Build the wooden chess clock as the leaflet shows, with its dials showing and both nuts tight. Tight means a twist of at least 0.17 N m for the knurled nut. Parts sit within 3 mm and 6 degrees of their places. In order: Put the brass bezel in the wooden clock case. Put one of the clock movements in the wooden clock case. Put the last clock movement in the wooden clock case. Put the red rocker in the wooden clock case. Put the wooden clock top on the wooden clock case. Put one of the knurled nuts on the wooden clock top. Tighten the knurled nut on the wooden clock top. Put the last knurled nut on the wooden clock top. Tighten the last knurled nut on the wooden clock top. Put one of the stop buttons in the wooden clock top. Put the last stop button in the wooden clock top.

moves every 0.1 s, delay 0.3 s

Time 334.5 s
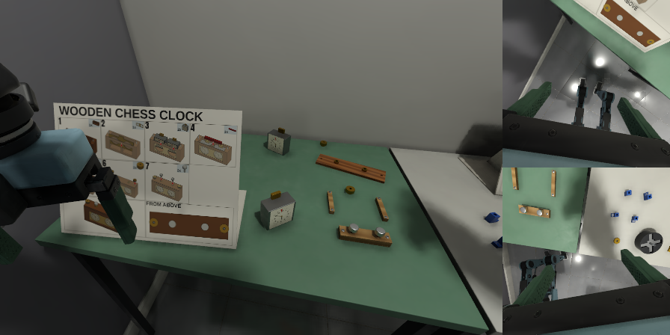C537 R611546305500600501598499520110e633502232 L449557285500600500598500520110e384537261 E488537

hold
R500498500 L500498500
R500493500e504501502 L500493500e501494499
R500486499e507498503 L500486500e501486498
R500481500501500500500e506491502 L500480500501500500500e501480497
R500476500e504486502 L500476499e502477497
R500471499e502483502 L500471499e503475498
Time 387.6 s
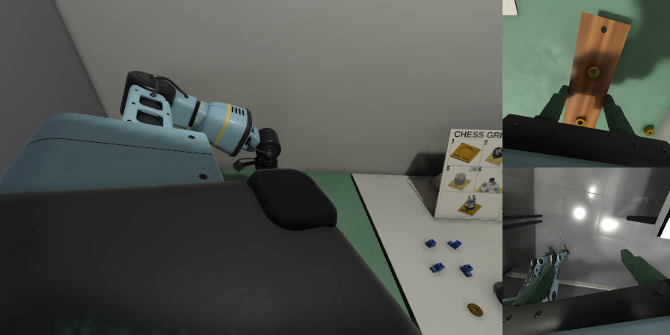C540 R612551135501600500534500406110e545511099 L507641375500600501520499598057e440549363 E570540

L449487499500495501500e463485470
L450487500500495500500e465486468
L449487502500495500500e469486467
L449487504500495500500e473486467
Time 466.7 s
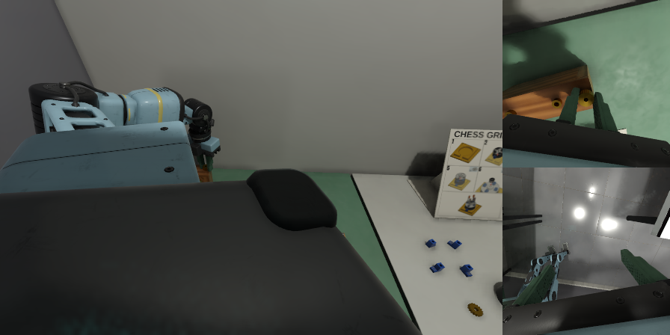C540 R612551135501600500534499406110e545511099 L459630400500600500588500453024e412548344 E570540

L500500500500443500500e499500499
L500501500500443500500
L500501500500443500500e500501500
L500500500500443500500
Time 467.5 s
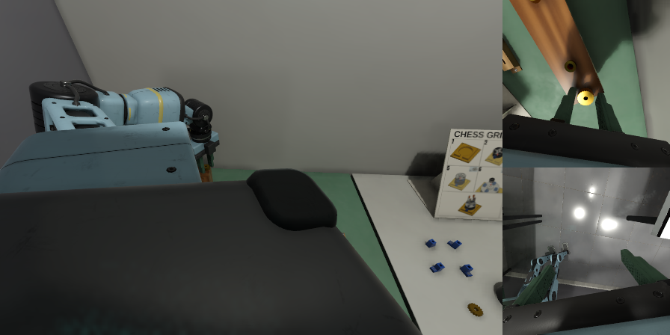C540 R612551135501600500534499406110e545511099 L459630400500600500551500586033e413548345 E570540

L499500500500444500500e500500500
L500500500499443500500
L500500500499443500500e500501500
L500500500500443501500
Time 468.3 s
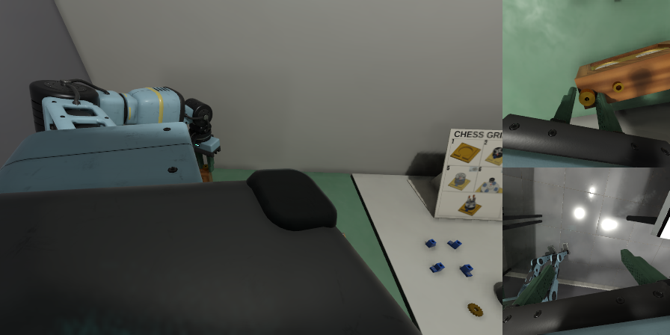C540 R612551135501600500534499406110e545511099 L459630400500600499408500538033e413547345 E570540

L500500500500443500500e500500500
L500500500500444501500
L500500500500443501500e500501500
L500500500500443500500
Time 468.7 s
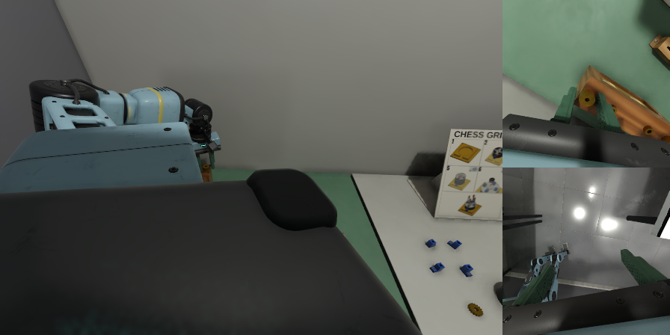C540 R612551135501600500534499406110e545511099 L459630400501600500410500455033e413547345 E570540

L500500500500443500500e500500500
L500500500499443500500
L500500500500447500500e500500500
L500500500500467500500
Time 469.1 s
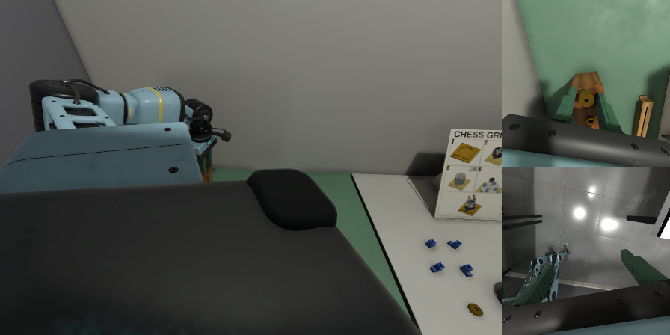C540 R612551135501600500534499406110e545511099 L459630400500600500474500403033e413547345 E570540

hold
L500500500500498500500
hold
hold
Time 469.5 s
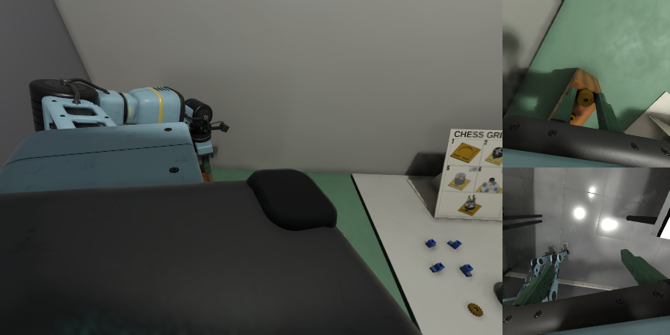C540 R612551135501600500534499406110e545511099 L459630400500600500535500406033e413547345 E570540

L500500500500523500484
L500500500500545500500e499501499
L500500500500553500500
L500500500500554500500e499502499
L500500500500554500500
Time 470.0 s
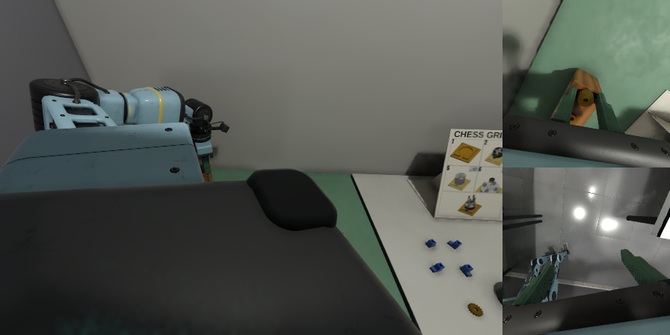C540 R612551135501600500534499406110e545511099 L459630400500600500523500403031e413546345 E570540

L500500500500554500500e500501500
L500500500500554500504
L501500501500554499500e500502500
L501500501500554499500
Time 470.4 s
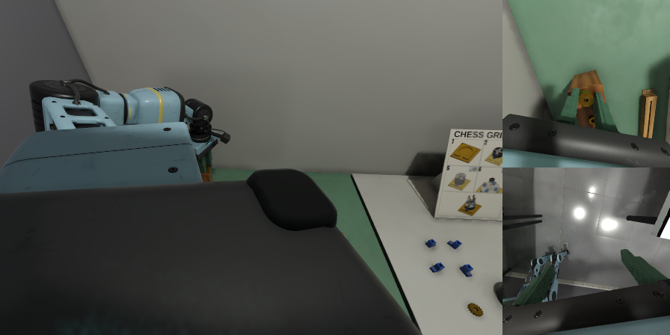C540 R612551135501600500534499406110e545511099 L459630400500600500446500416024e413547345 E570540

L501500501500555499500e499502499
L501500501501555499500
L501500501501554499500e499500499
L502500501500553500500
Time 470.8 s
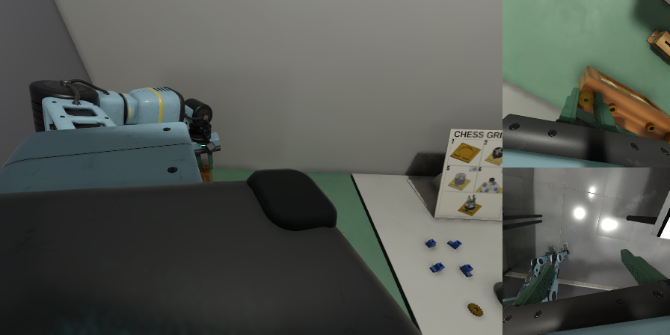C540 R612551135501600500534499406110e545511099 L459630400500600499402500481024e413547345 E570540

L502500501500554500500e500502500
L502500501500554499500
L502500500500554499500e499502499
L502500500500554499500
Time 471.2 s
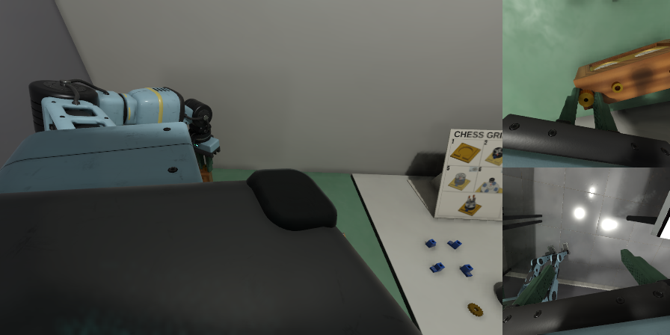C540 R612551135501600500534499406110e545511099 L459630400500600499419500558024e413547345 E570540

L502500500500554499500e499501499
L502500500500554499500
L502500500500551499500e500502500
L502500500500532499500
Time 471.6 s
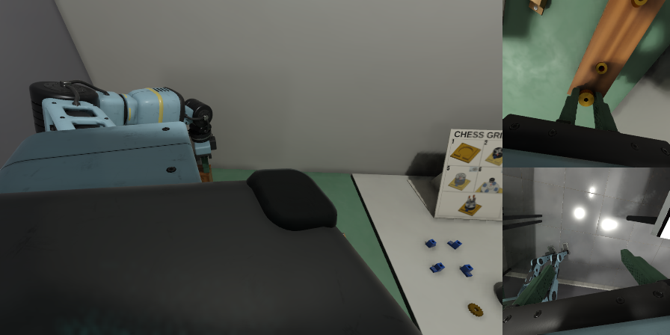C540 R612551135501600500534499406110e545511099 L459630400500600500486500599024e413547345 E570540

hold
hold
L502500499500500500500
hold
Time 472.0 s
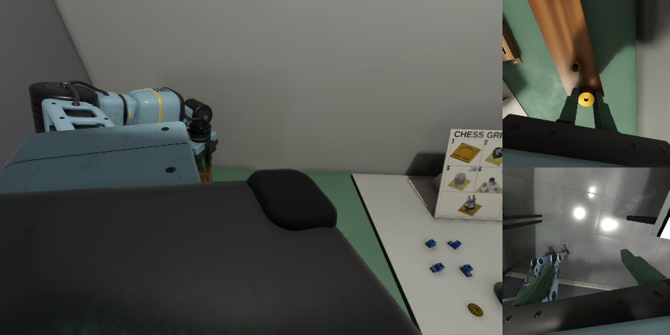C540 R612551135501600500534499406110e545511099 L459630400500600500551500586024e413548345 E570540

L502500499500501499490
L502500499500508499500
L502500500500515500500
L502500500499519500500
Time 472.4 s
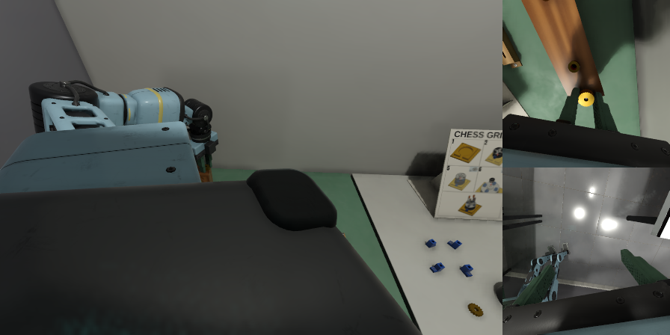C540 R612551135501600500534499406110e545511099 L459630400500600500552500585024e413548345 E570540

L502500499499520499500e500502500
L502500499500519499500
L502500499500519500500
L502500500500520500500
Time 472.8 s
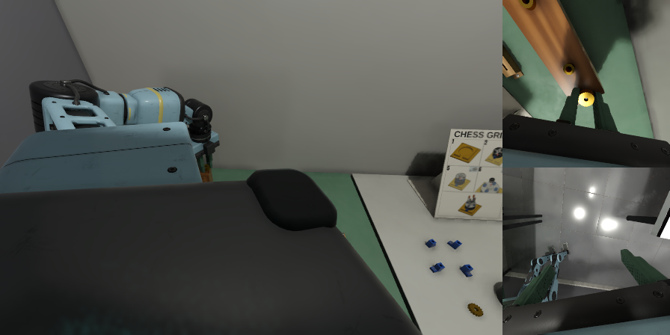C540 R612551135501600500534499406110e545511099 L459630400500600500568500573024e413547345 E570540

L502500500500520499500e499502499
L502500499500519499500
L502500499500519500500
L502500499500515500500
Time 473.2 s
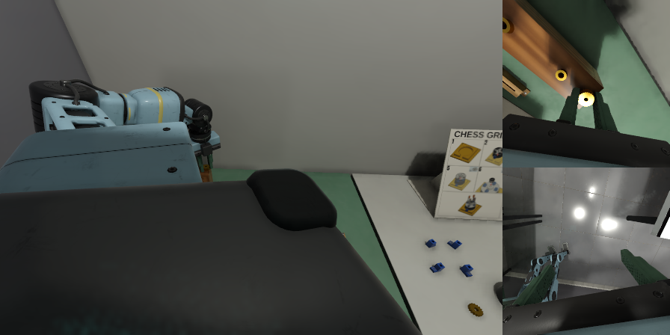C540 R612551135501600500534499406110e545511099 L459630400500600500586500550024e413547345 E570540

L502500499500510499500
L502500499500507499500
L500500500500498500500
hold
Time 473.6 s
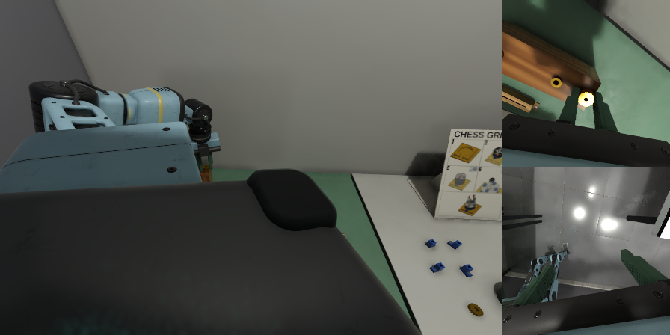C540 R612551135501600500534499406110e545511099 L459630400500600500596500527024e413547345 E570540

hold
hold
hold
L500500500500512500500
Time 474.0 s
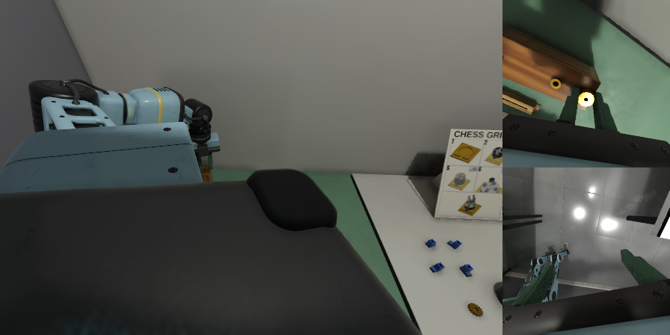C540 R612551135501600500534499406110e545511099 L459630400500600500597500525024e413547345 E570540

L500500500500524500500
L500500500500529500500e500502500
L500500500500528500500
L500500500500517500500
hold
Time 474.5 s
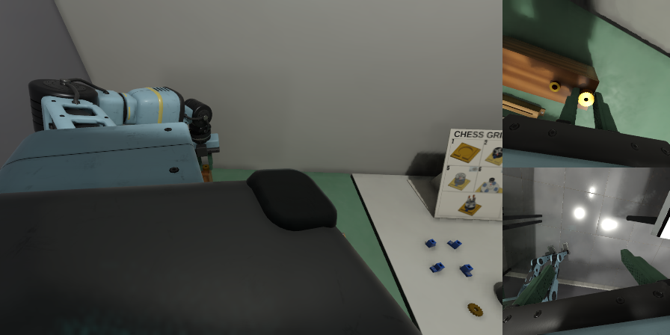C540 R612551135501600500534499406110e544511099 L459630400500600500600500509024e413547345 E570540

L500500500500501501500
hold
L500500500500500500522
hold
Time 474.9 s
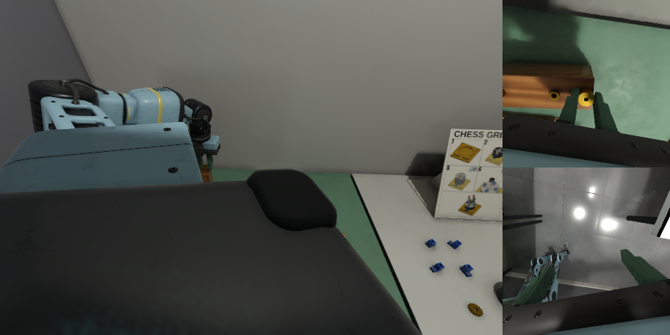C540 R612551135501600500534499406110e544511099 L459630400500600500598500483024e413547345 E570540

hold
hold
L500498499
L502490498
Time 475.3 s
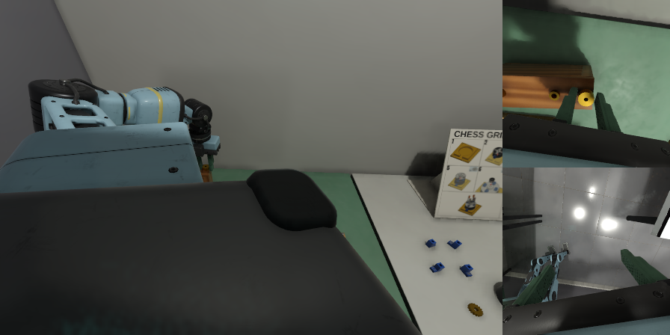C540 R612551135501600500534499406110e544511099 L459630400500600500598500482038e413547345 E570540

L506482495500499500500
L519481485500498500500e497498497
L532485474500498500500
L540492468500497500500
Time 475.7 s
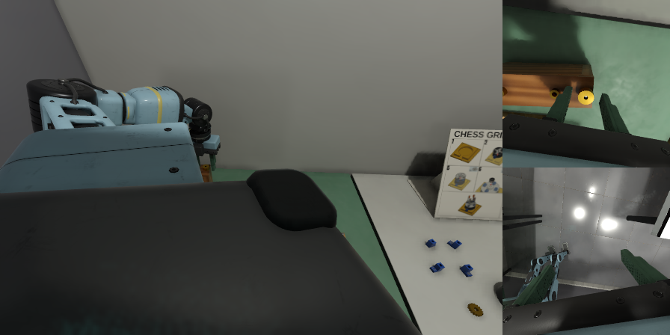C540 R612551135501600500534499406110e544511099 L459628400500600500598500482046e412546344 E570540

L542498466500497500500e508501508
L542502466499497500500e511504511
L541504466499497500500e516504515
L541506466500497500500e520503517
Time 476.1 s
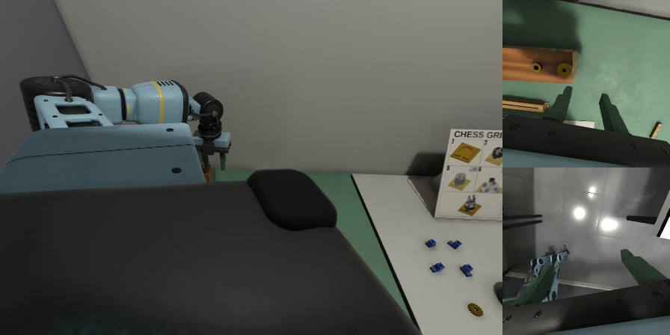C540 R612551135501600500534499406110e545511099 L471622390500600501599500486046e412545344 E570540

L542507466500497500500e523503519
L542509465500496500500e529506521
L542508466500496499500
L541509466500497499500
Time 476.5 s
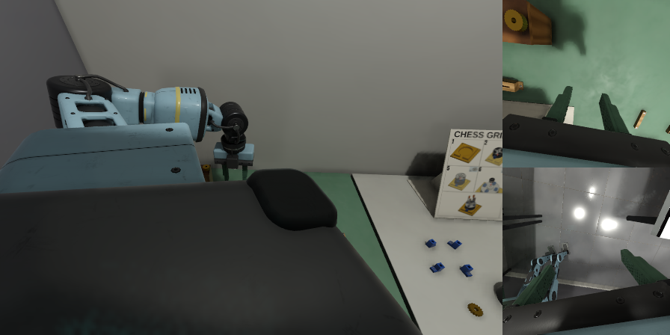C540 R612551135501600500534499406110e545511099 L489624375499600500600501490046e419546350 E570540

L542510466499497500500
L542510466499497500500
L541510467500497500500
L541510466500497499500
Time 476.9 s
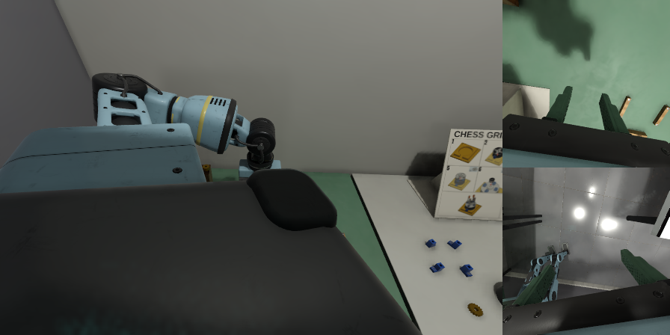C540 R612551135501600500534499406110e545511099 L507627360500600501600500496046e433549360 E570540

L542510466500497499500
L541509466500496500500e556509506
L541509466500497500500e557508502
L541509467500497499500e556509497
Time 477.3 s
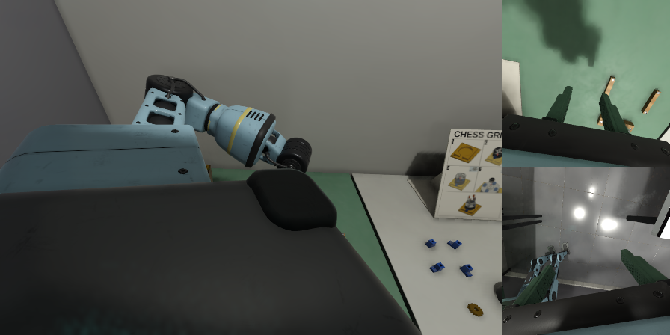C540 R612551135501600500534499406110e545511099 L525632345499600500600501500046e455553367 E570540

L541511466500497500500e556511493
L540510467500497500500e553511489
L537511469500497499500e548511486
L528511476500498499500
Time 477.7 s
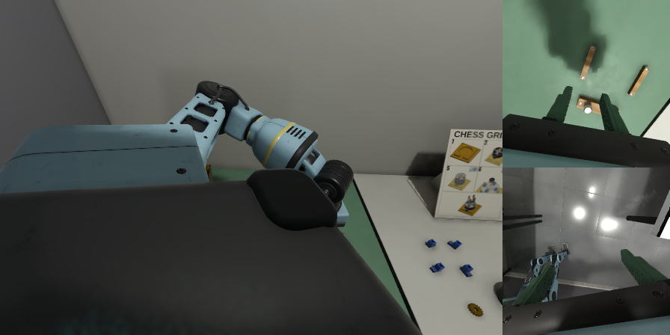C540 R612551135501600500534499406110e545511099 L543636330499600500600501505046e480557368 E570540

L519511484500498500500
L509507493
hold
hold
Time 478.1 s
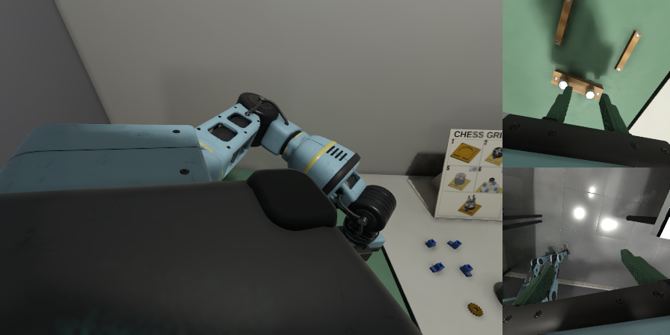C540 R612551135501600500534499406110e544511099 L558641317499600500600501509046e501562362 E570540

hold
L500512500499501499500
L500523500
L499523500500501499500
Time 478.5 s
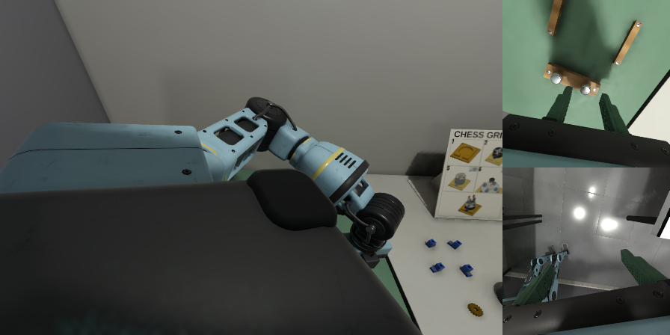C540 R612551135501600500534499406110e545511099 L560643315499600500599501511046e504563361 E570540

L500515500
L500508500
hold
hold
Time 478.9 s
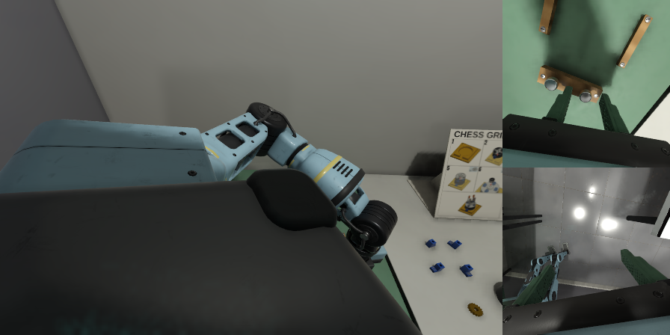C540 R612551135501600500534499406110e545511099 L560650315500600500600500509046e504567360 E570540

L500500500500500500460
L500500500500500500460
L500500500500500500460
hold
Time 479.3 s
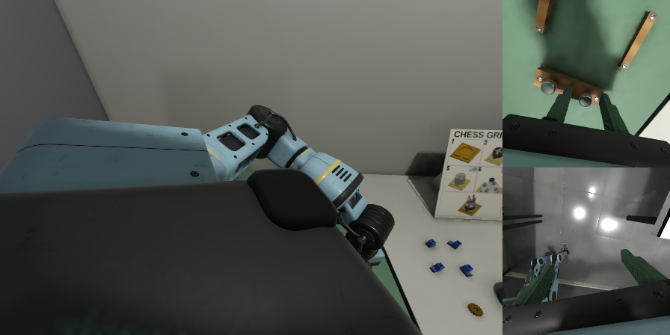C540 R612551135501600500534499406110e545511099 L560652315501600500600499509046e504568360 E570540

hold
hold
L500498500
L500490500
L499482502
